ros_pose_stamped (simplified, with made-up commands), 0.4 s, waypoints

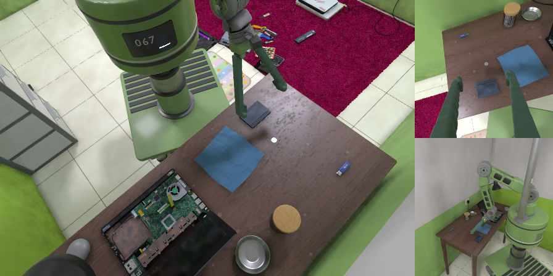R 402 279 129, 44 19 -88, 27 -96 -7, 140. Camera 807 23 803, -44 6 -89, 30 95 -9
pose: {position: {x: 0.4024, y: 0.2790, z: 0.1285}, orientation: {x: -0.961, y: -0.125, z: -0.236, w: 0.067}}
gripper: {position: 0.1400}

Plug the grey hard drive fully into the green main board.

pose: {position: {x: 0.3725, y: 0.2740, z: 0.0757}, orientation: {x: -0.933, y: -0.200, z: -0.294, w: 0.063}}
